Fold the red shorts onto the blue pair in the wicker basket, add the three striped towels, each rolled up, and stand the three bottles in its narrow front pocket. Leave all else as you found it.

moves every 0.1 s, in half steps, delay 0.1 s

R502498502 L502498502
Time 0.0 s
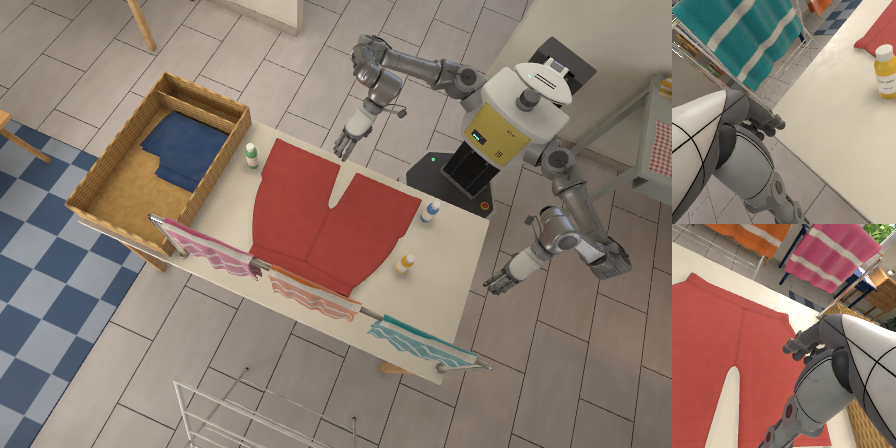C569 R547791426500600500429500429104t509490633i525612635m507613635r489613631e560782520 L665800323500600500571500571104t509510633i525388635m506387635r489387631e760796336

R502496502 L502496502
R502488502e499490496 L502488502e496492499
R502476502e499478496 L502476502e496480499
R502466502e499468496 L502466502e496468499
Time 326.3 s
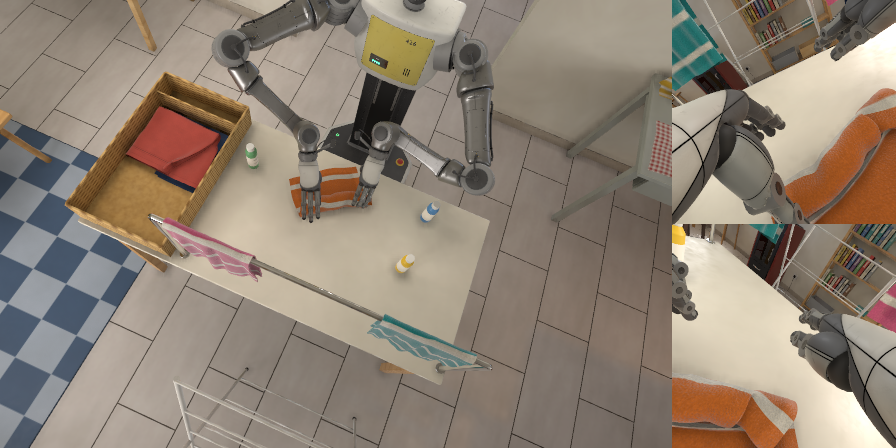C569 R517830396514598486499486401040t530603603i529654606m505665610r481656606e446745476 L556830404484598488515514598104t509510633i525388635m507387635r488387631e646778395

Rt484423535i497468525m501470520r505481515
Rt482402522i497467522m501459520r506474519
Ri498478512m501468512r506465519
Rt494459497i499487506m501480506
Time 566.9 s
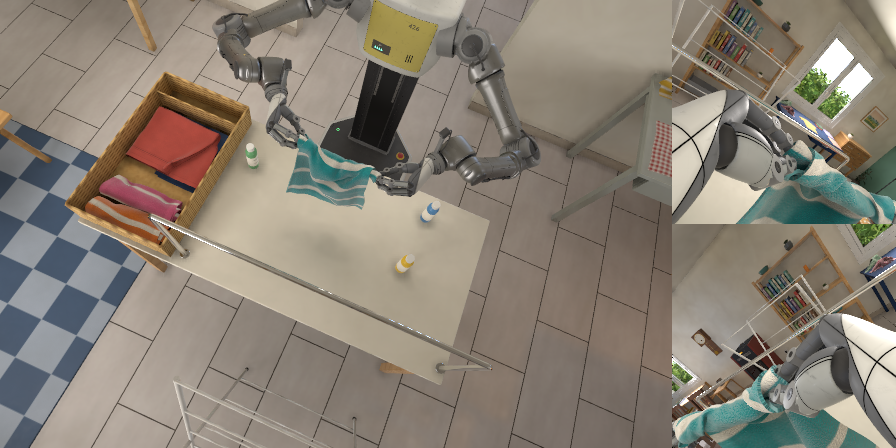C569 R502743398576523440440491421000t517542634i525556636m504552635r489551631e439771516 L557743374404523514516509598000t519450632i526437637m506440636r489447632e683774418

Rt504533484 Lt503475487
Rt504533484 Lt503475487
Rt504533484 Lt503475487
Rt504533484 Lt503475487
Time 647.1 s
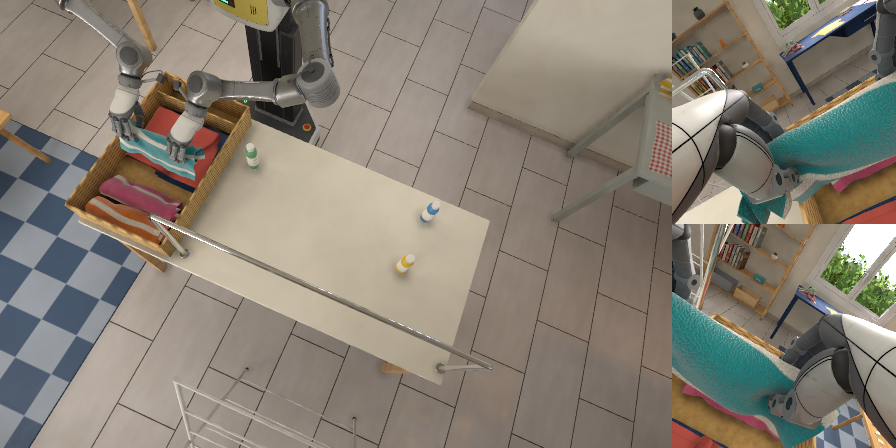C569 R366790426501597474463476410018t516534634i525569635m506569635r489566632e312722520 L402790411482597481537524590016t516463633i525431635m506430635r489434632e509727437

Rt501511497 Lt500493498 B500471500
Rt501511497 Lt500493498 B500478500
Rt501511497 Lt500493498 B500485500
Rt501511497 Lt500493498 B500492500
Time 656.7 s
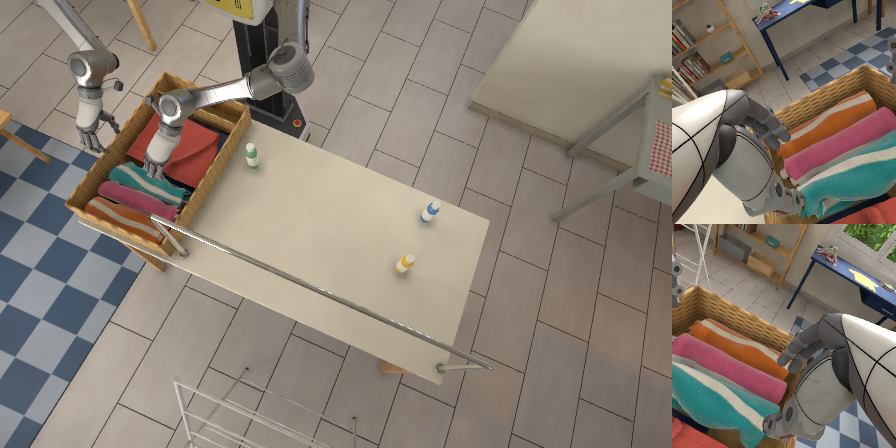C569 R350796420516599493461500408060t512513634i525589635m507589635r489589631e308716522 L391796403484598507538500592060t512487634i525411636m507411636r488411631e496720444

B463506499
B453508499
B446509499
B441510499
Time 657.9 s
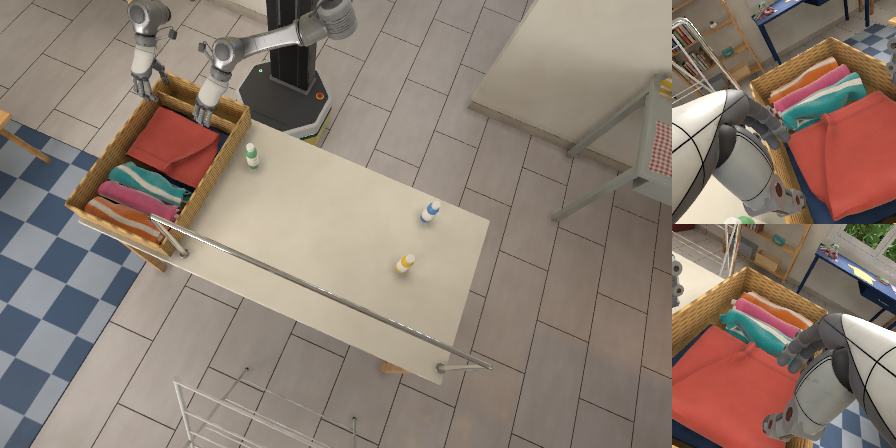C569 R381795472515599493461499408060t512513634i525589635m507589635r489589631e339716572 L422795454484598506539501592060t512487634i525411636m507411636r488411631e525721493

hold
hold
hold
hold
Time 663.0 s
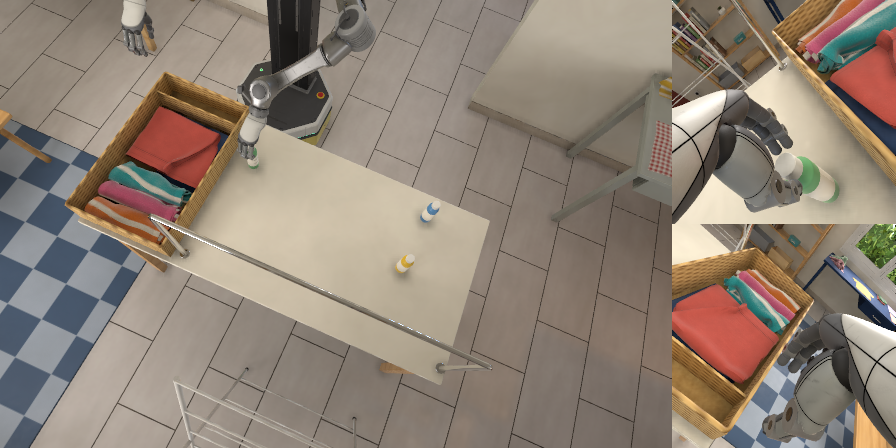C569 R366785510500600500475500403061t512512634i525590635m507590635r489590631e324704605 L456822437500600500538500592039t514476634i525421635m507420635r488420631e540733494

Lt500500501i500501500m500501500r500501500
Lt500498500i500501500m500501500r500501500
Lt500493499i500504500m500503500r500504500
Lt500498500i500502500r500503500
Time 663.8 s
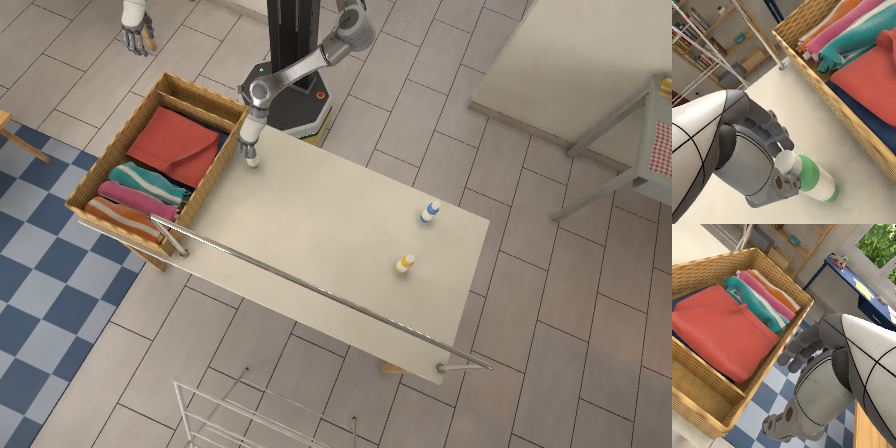C569 R366785510500600500475500403061t512512634i525590635m507590635r489590631e324704605 L456822437500600500538500592023t516466633i525428635m507427634r489426631e540733494

Lt501485496i499510498m500504499r500504500
Lt500486496i499511497m500504499
Lt500486496i499512497m500505499r500502500
Lt500492498i499509498m500504499r500502500
Lt500491498i499508498
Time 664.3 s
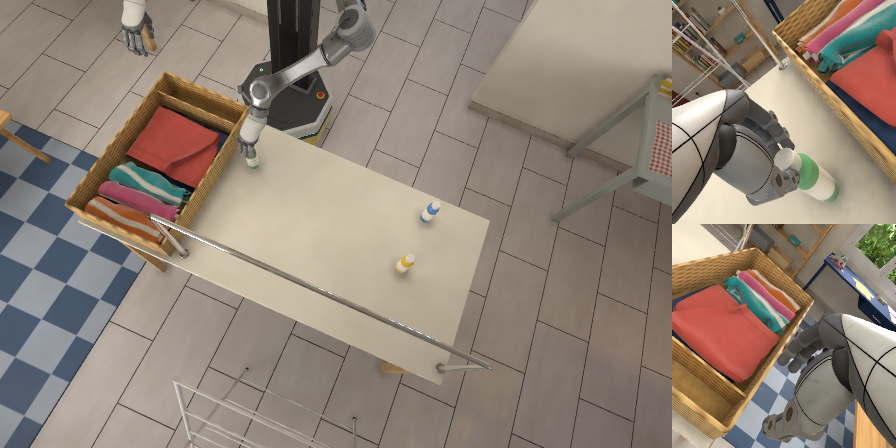C569 R366785510500600500475500403061t512512634i525590635m507590635r489590631e324704605 L456822437500600500538500592021t516465633i525428635m507428635r489431631e540733494

Lt500490497m500503499
Lt500489497i499508498r500501500
Lt500489497
Lt500489497
Lt500489497
Lt500489497
L502496502t500489497
L502488502t500489497
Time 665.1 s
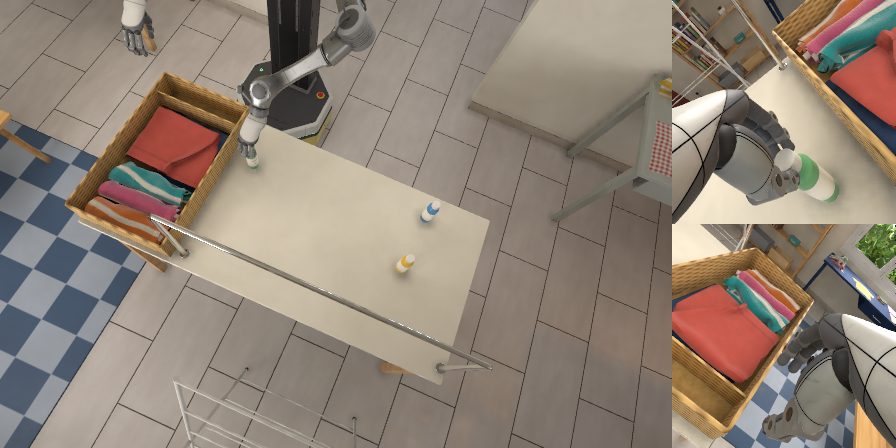C569 R366785510500600500475500403061t512512634i525590635m507590635r489590631e324704605 L456822437500600500538500592021t516466633i525428635m507428635r489433631e540733494

L502476502t500489497
L502464502t500489497
R501496504 L501454504t500489497
L500450502t500487496i499510498m500504499
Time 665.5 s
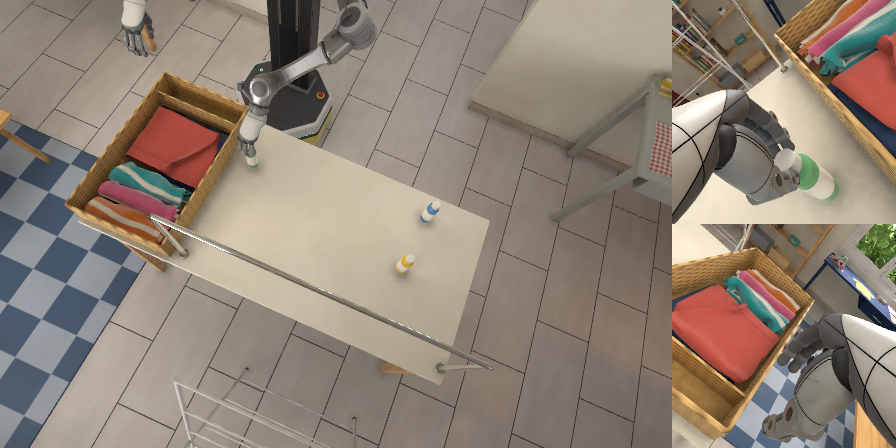C569 R366785510500600500475500403061t512512634i525590635m507590635r489590631e324703605 L456816437500600500538500592021t516466633i525428635m507428635r489433631e541729495

L499448504t500484495i499511497m500505499e494466501
L499444504502502500500t501482495i499512497e497462504
L497436508t501482494e501460506
L494430513500504500500t501482494i498513496m500506498r500502500e501454508
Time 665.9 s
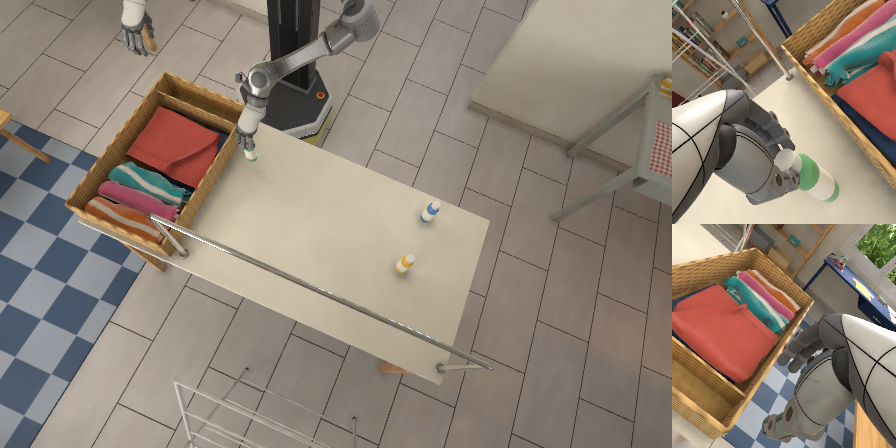C569 R366785510500600500475500403061t512512634i525590635m507590635r489590631e324704605 L455805437500600500539500592020t516465633i525429635m507429635r489433631e543720496

L490430517t501482494
L487438520500504500500t501482494r500501500
L482450526t501482494
L477464531500504500500t501482494
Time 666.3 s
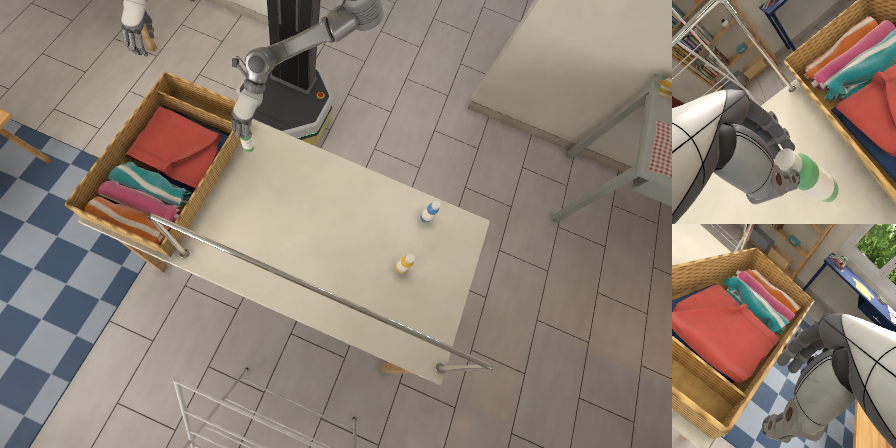C569 R366785510500600500475500403061t512512634i525590635m507590635r489590631e324703605 L453791441499600500541501591020t516465633i525429635m507429635r489434631e543712498

L472474538500506498500t501482494
L463476547500506498500t501482494
L454480556500504500500t501482494e468486495
L451482560500504500500t501482494e464488495
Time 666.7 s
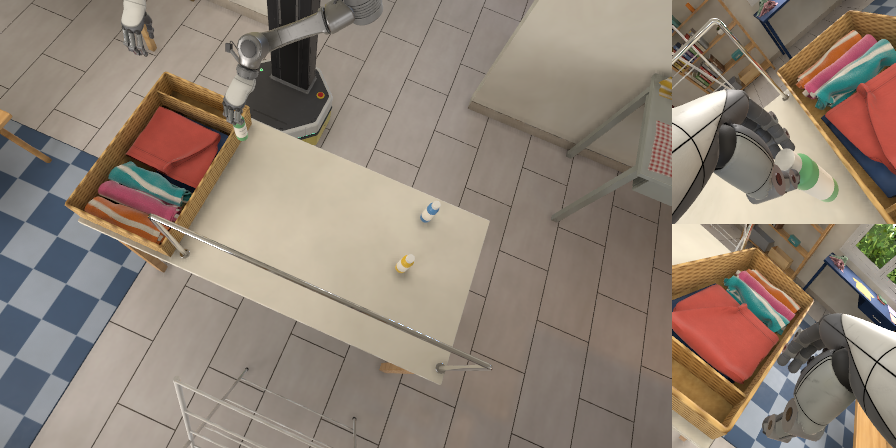C569 R366785510500600500475500403061t512512634i525590635m507590635r489590631e324703605 L445786450500600500545500590020t516465633i525429635m507429635r489434631e539709498

L451486560500506500500t501482494e462492495
L451494558502506500500t500482494e460496494
L454496554502504500500t500482494e458498494
L454496554500504500500t500482494e456500494
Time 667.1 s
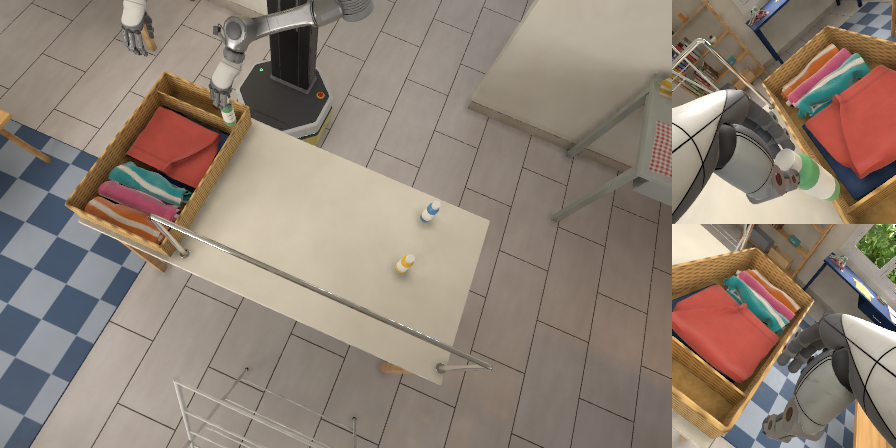C569 R366785510500600500475500403061t512512634i525590635m507590635r489590631e324704605 L434784462500600500548500588020t516465633i525429635m507429635r489434631e532707497

L452498556500504500500t500482494e454500493
L451498558502504500500t500482494e452500495
L452498554500506500500t500482494e450502497
L452498552t500482494e452502497
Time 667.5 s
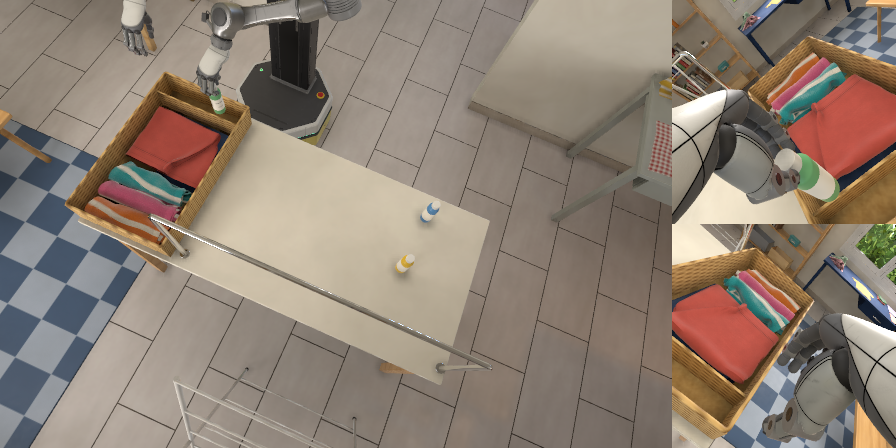C569 R366785510500600500475500403061t512512634i525590635m507590635r489590631e324704605 L423784474500600500551500586020t516465633i525429635m507429635r489434631e522707496

L456498550500504500500t500482494e450502499
L461500545500504500500t500482494e456502500
L464502539500504502500t500482494e460506500
L467504534t500482494e460508500
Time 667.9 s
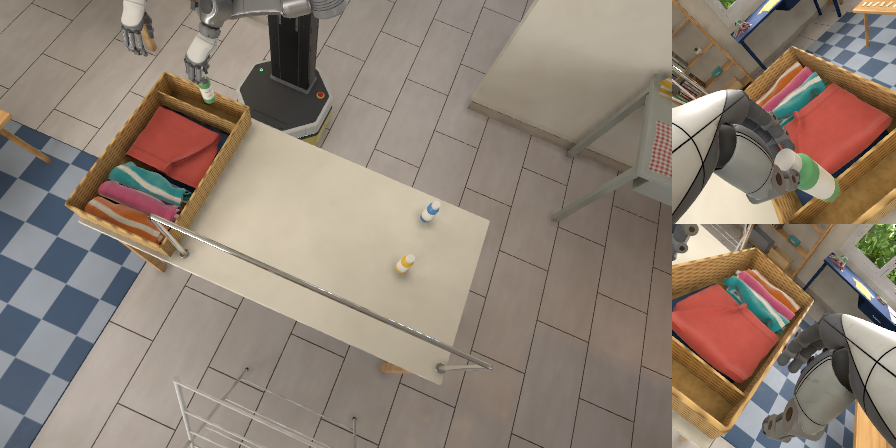C569 R366785510500600500475500403061t512512634i525590635m507590635r489590631e324704605 L413784484500600500553500585020t516465633i525429635m507429635r489434631e512707496

L469510530t500482494e460512500
L474516527t500482494e462514501
L479516521t500482494i499513496e465516501
L486512516t500482494
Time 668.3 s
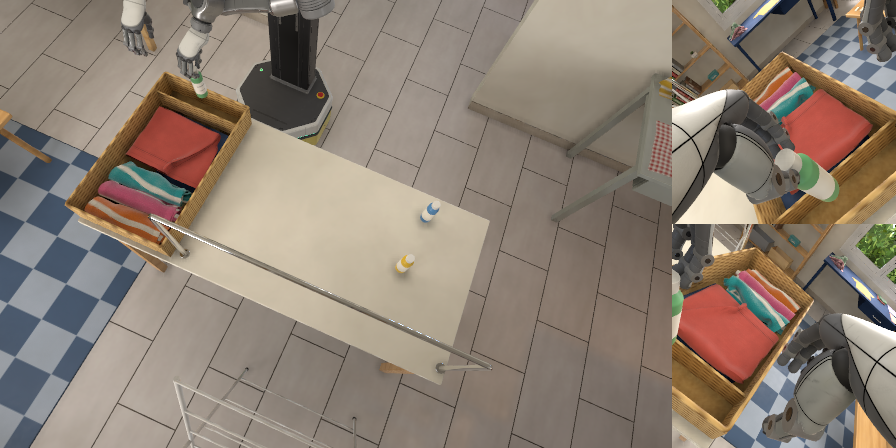C569 R366785510500600500475500403061t512512634i525590635m507590635r489590631e324704605 L406787490500600500554500584020t516465633i525429635m507429635r489434631e504709496

L495508509t500482494
L499502504t500482494
Lt500482494
Lt500482494
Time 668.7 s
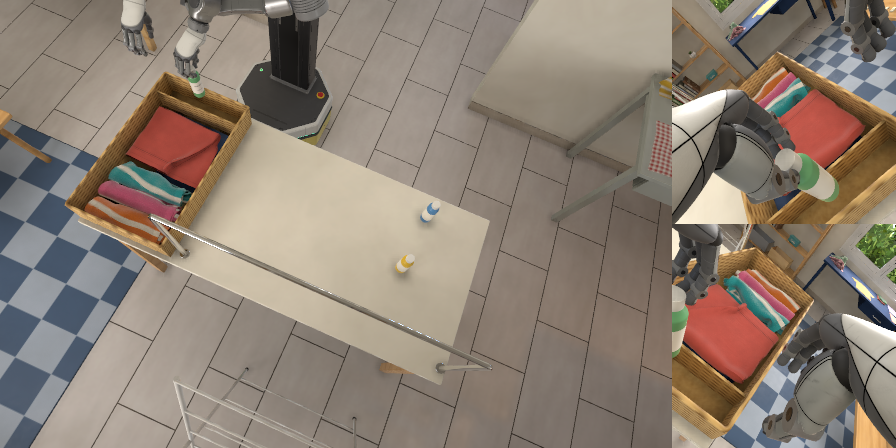C569 R366785510500600500475500403061t512512634i525590635m507590635r489590631e324703605 L404789492500600500554500584020t516465633i525429635m507429635r489434631e503710496

Lt500482494
L504502501t500482494
L504512501t500482494
L504524501t500482494
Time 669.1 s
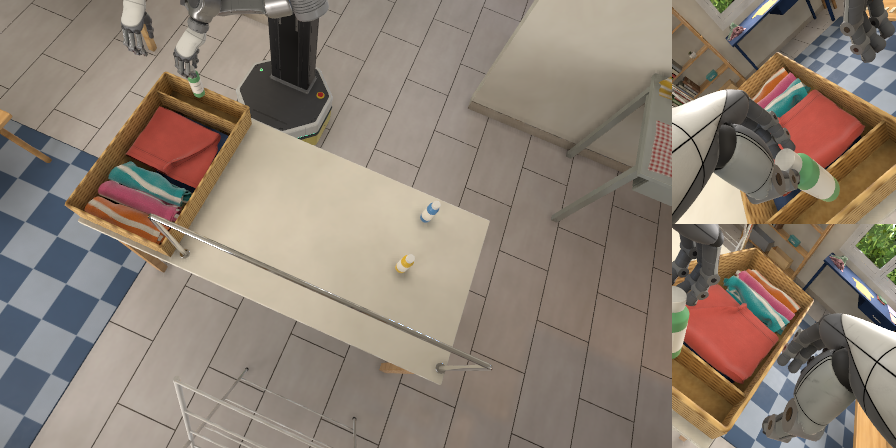C569 R366785510500600500475500403061t512512634i525590635m507590635r489590631e324704605 L404790492500600500554500584020t516465633i525429635m507429635r489434631e503711496

L502534498t500482494
L502540498t500482494m499507498
L504540501t500482494
L504538501500500500500t500482494e492526497
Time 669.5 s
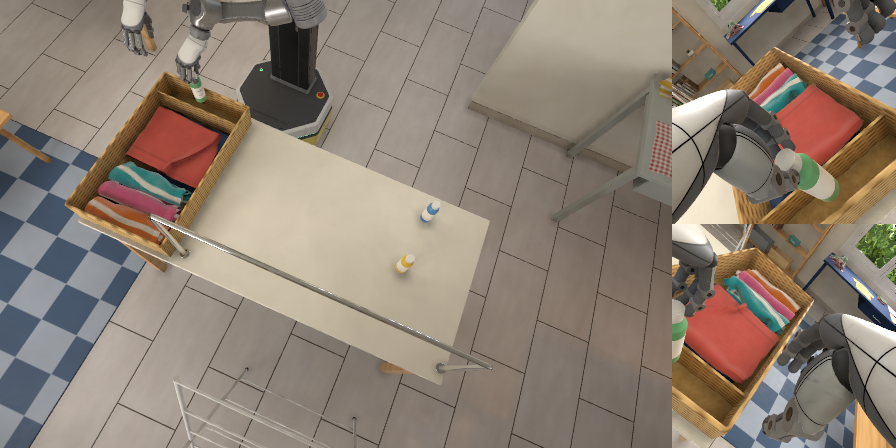C569 R366785510500600500475500403061t512512634i525590635m507590635r489590631e324704605 L404798491500600500554500584020t516465633i525429635m506429635r489434631e502718495

L502538500t500482494m500506498
L504538503t500482494
L504538503t500482494
L504536501t500482494
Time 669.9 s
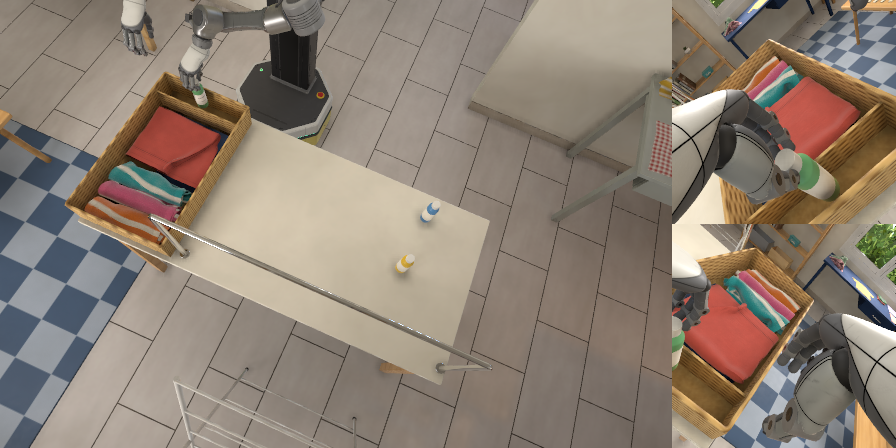C569 R366785510500600500475500403061t512512634i525590635m507590635r489590631e324704605 L404807491500600500554500584020t516465633i525429635m506429635r489434631e500724494

L504538501t500482494
L504532503t500482494e490522501
L502524502500500500500t500482494e488516502
L502512502t500482494
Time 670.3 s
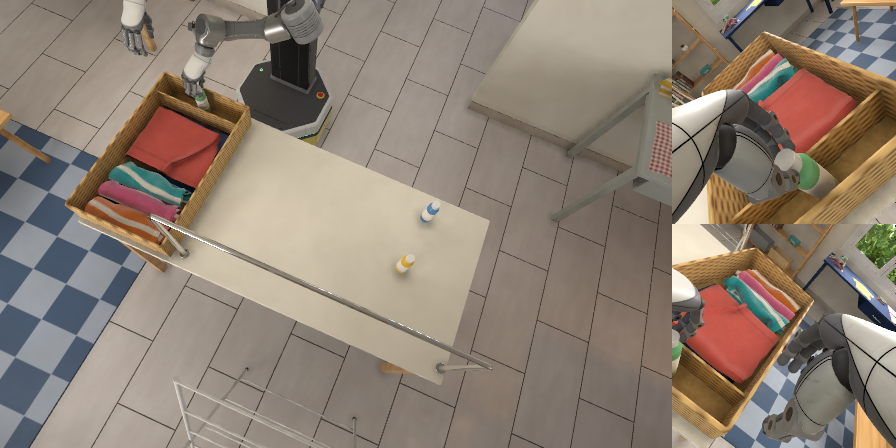C569 R366785510500600500475500403061t512512634i525590635m507590635r489590631e324703605 L405815491500600500554500584020t516465633i525429635m506429635r489434631e499729494

Lt500482494
Lt500482494
Lt500482494
Lt500482494
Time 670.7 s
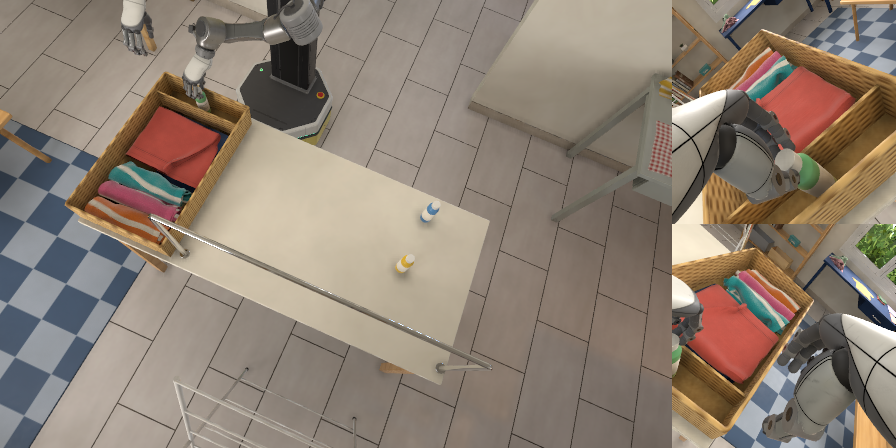C569 R366785510500600500475500403061t512512634i525590635m507590635r489590631e324704605 L405817491500600500554500584020t516465633i525429635m506429635r489434631e499730494

L502500500t500482494
L502502500t500482494
L502502500t500482494
L502502500t500482494
L502504502t500482494
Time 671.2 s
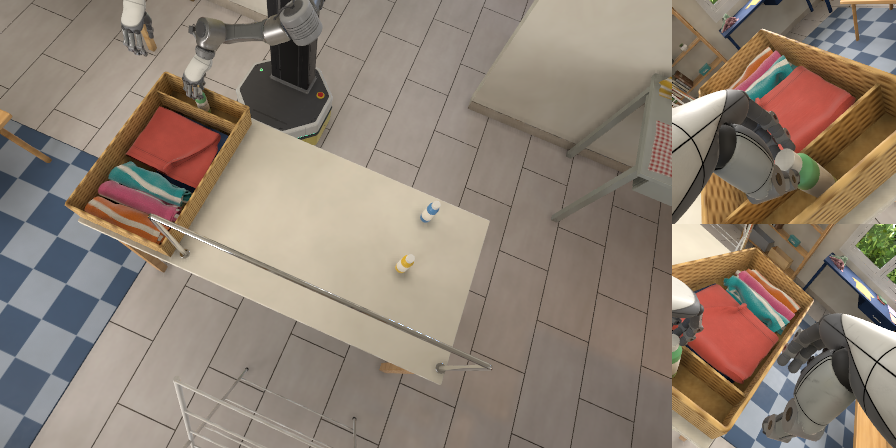C569 R366785510500600500475500403061t512512634i525590635m507590635r489590631e324704605 L404818491500600500554500584020t516465633i525429635m506429635r489434631e499731494

Lt500482494
L504502503t500482494
L504502501t500482494
L504502501t500482494
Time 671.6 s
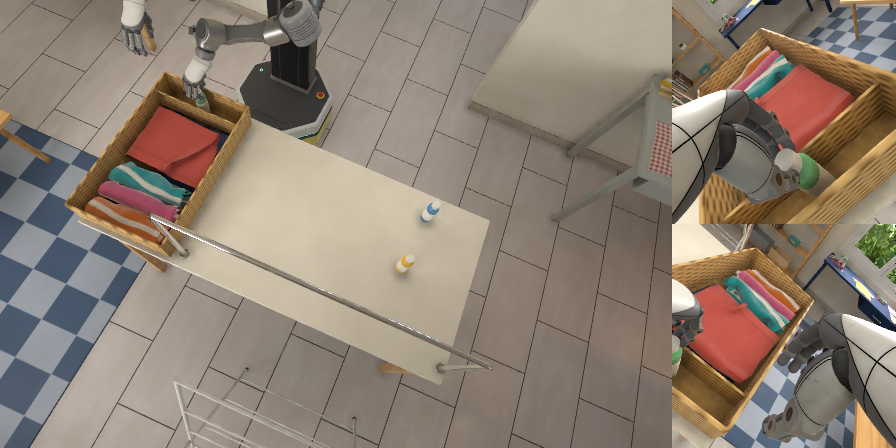C569 R366785510500600500475500403061t512512634i525590635m507590635r489590631e324704605 L404819491500600500554500584020t516465633i525429635m506429635r489434631e499732494

L502502500t500482494
L502502502t500482494
L502502502t500482494
L504502503t500482494
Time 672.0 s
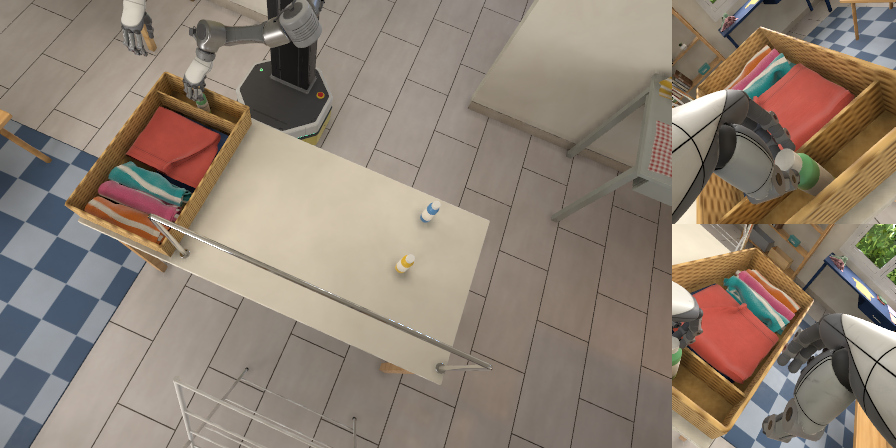C569 R366785510500600500475500403061t512512634i525590635m507590635r489590631e324704605 L404820491500600500554500584020t516465633i525429635m506429635r489434631e499733494

L504502501t500482494
L502498500t500482494
Lt500482494
Lt500482494
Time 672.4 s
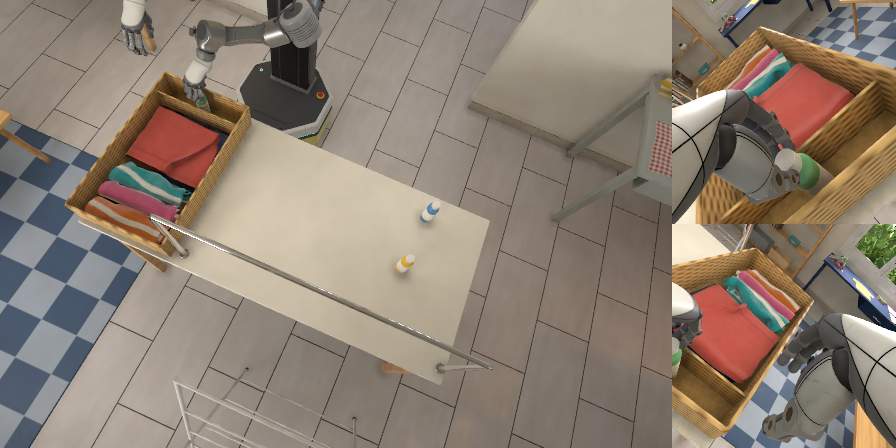C569 R366785510500600500475500403061t512512634i525590635m507590635r489590631e324704605 L404820491500600500554500584020t516465633i525429635m506429635r489434631e499733494

Lt500482494
L504498503t500482494
Lt500482494
Lt500484495i498512497
Lt500493498i499505499m500503499
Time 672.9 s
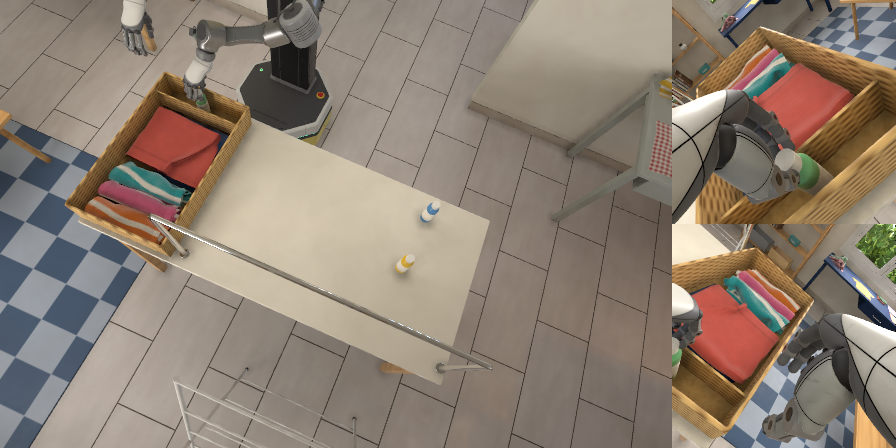C569 R366785510500600500475500403061t512512634i525590635m507590635r489590631e324704605 L404820491500600500554500584020t516465634i525429635m506429635r489434631e499733494

Lt500501500i501500500m500499500
Li500499500r500499500
Lm500499500
Lt500500499i500499500m500499500r500498500
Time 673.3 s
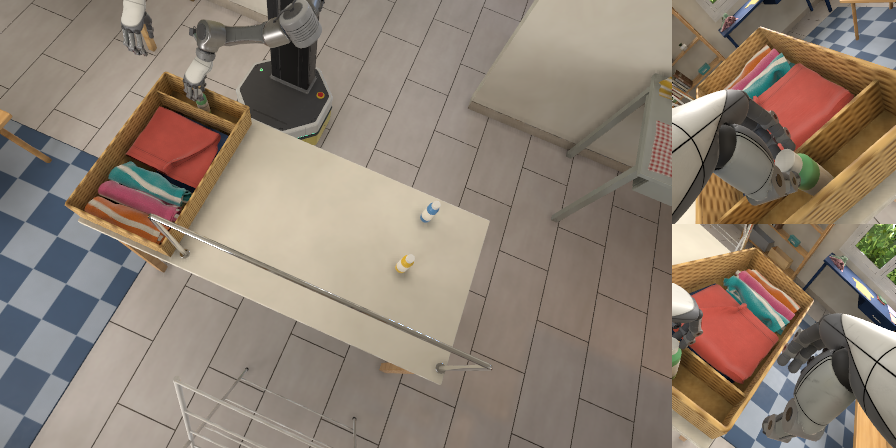C569 R366785510500600500475500403061t512512634i525590635m507590635r489590631e324704605 L404820491500600500554500584023t516467634i525427636m506428635r489433631e499733494

Lt500501500i500498500m500498500r500497500
Lt500502500m500498500
Lt500501500m500499500r500499500
Lt499504500i500497500m500497500r500496500
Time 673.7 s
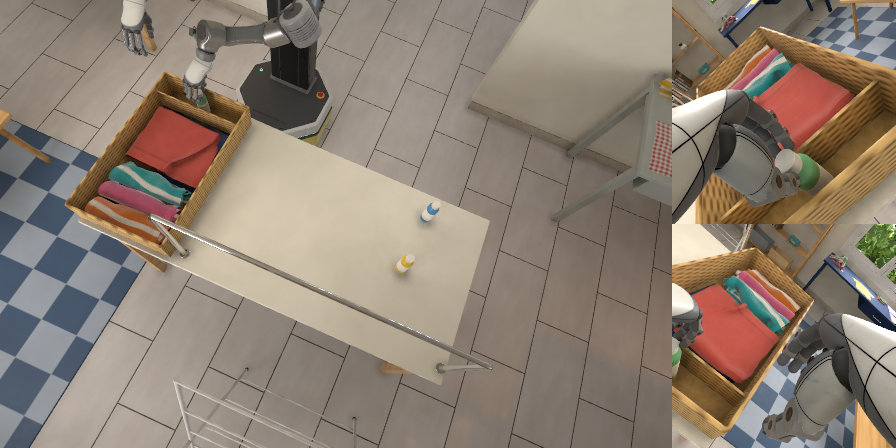C569 R366785510500600500475500403061t512512634i525590635m507590635r489590631e324704605 L404820491500600500554500584027t515469634i525426636m506426635r489431631e499733494

Lt499506500r500492500
hold
Lt500502501i500501500m500501500r500497500
Lt499504501i499498500m500497500r500496500
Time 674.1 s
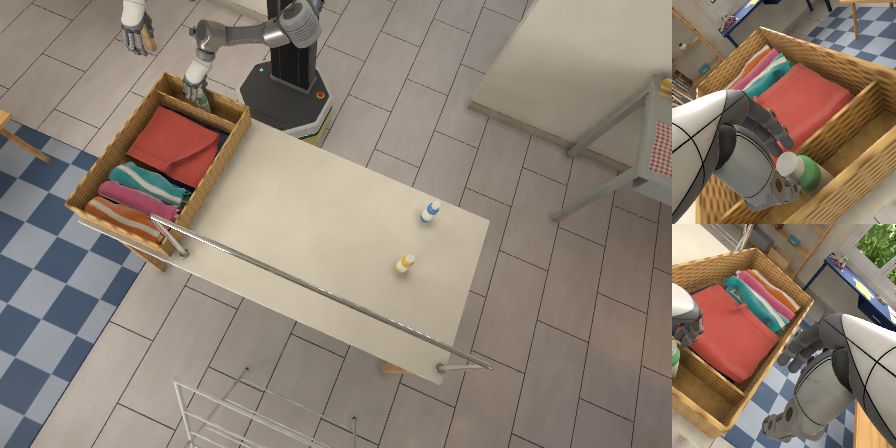C569 R366785510500600500475500403061t512512634i525590635m507590635r489590631e324704605 L404820491500600500554500584035t514474634i525423636m506424635r489423631e499733494

Lt499504500i499497500m500496500r500496500
hold
Li500498500
hold
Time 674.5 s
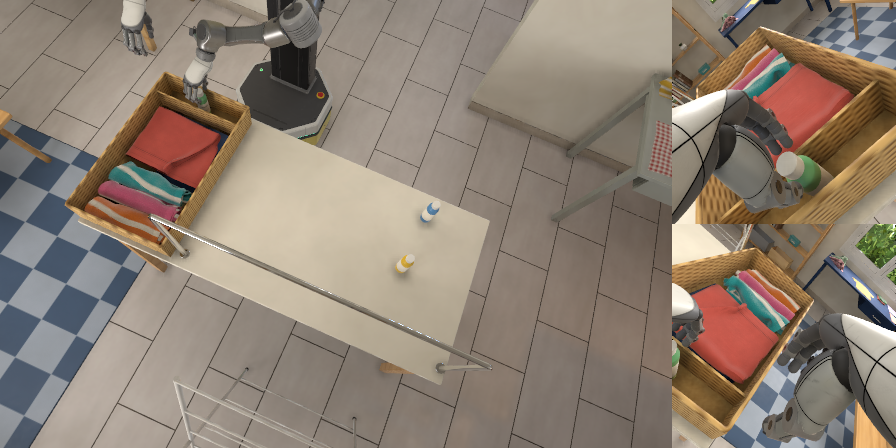C569 R366785510500600500475500403061t512512634i525590635m507590635r489590631e324704605 L404820491500600500554500584042t514478634i525420636m506420635r488419631e499733494

hold
Lt499504500i500497500m500497500r500497500
hold
Lr500497500
Lt500500501r500499500
Lt500502500i500497500m500497500r500497500
hold
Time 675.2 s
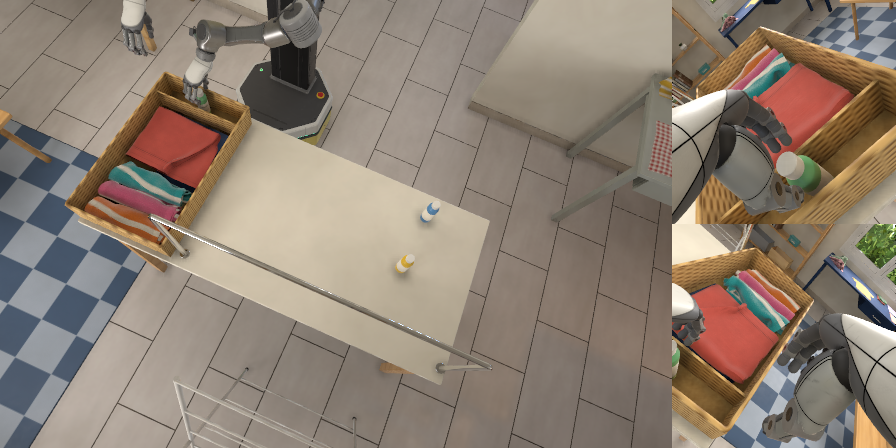C569 R366785510500600500475500403061t512512634i525590635m507590635r489590631e324704605 L404820491500600500554500584050t513482634i525416636m506416635r488416631e499733494

Lm500498500
Li501500500
R501498496 L504490501t500503500i500498500m500498500r500498500
R498498488 L504480501
R497498477 L502470500
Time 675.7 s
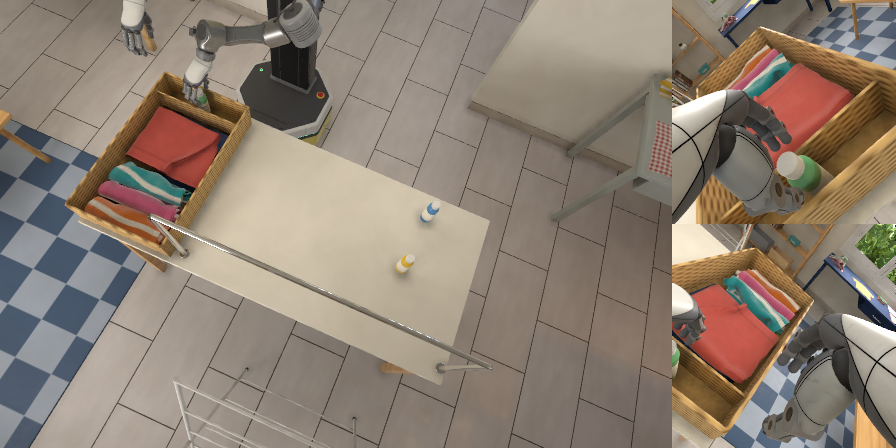C569 R366785509500600500475500403061t512512634i525590635m507590635r489590631e325704604 L404819491500600500554500584055t513485634i525414636m506413635r488413631e499732494

R494498469 L502462502
R494498461 L504460503t500502500i500497500m500498500r500497500
R494498457500498500500 L504462501
R497502451500494502500 L506466503500502500500i500498500m500498500e502474502
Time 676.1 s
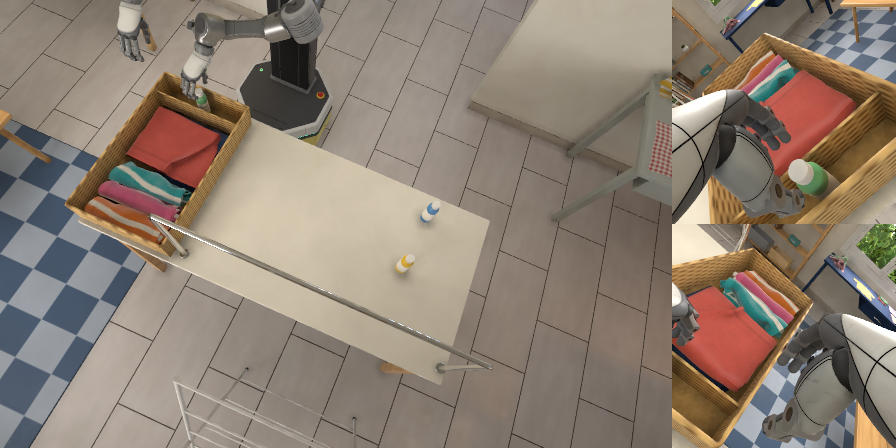C569 R364785501501600501475501403061t512512634i525590635m507590635r489590631e327704598 L405811491500600500554500584060t512487634i525411636m507411635r488411631e500726494

R500506443498490502500 L509470505500504500500e508474501
R505512438498490500500 L511470506500506500500
R512518433498490500500e527514441 L515474508500506500500
R516520434498488502500 L517478508500506500500
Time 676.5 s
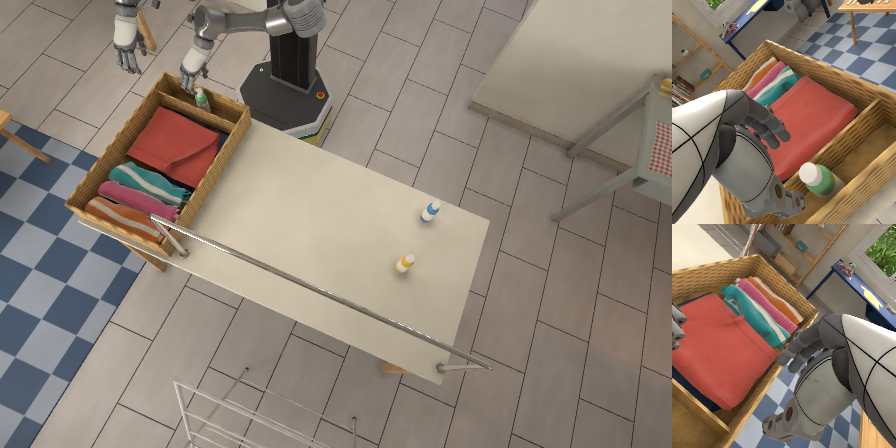C569 R364787488501600501482501402061t512512634i525590635m507590635r489590631e331706587 L406805492500600500557500582061t512488634i525410636m507410635r488409631e503721494

R521518438498488502500 L519482509500506500500
R524516445498490502500 L519488511500506500500
R527514451498492502500 L519492511500508500500
R531514452498492500500 L519492511500510500500
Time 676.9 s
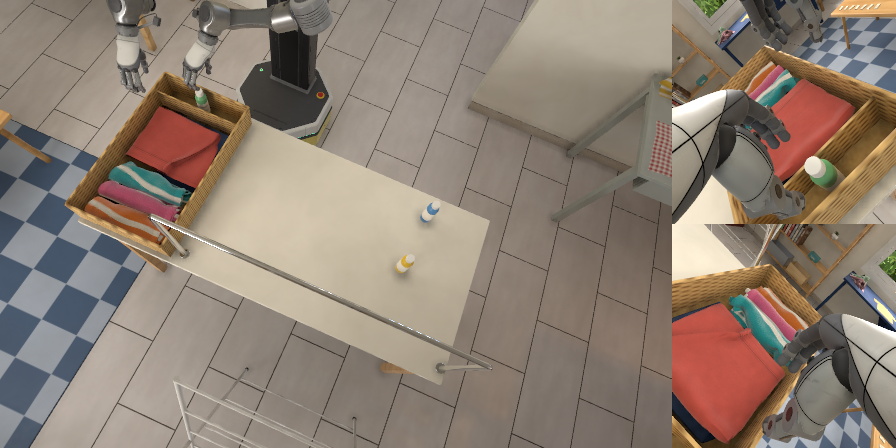C569 R368792475500600501490501400061t512512634i525590635m507590635r489590631e338710576 L410802494500600500561500580062t512488634i525410636m507410635r488409631e508719494

R535512452498492500500 L519492511500508500500
R539512453498494502500e542518447 L521494511502508500500
R543512454498494500500e546516448 L522496513502510500500
R547512452498492500500 L525496512500510500500
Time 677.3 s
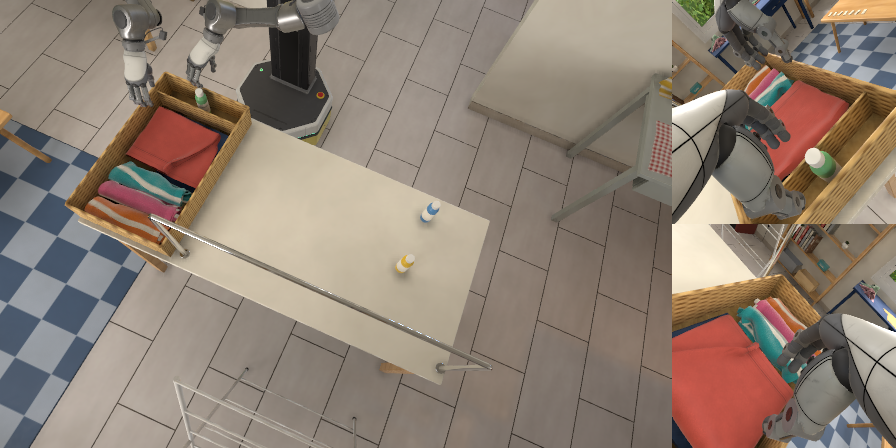C569 R375795464500600501496501400061t512512634i525590635m507590635r489590631e346713566 L414801496500600500566500575062t512488634i525410636m507410635r488409631e513718493

R551510455498492502500 L525494512500508500500
R555510457498494502500 L525496512500508500500
R558510460498494500500 L524498516500510500500
R551510469500494500500 L522498513500508500500
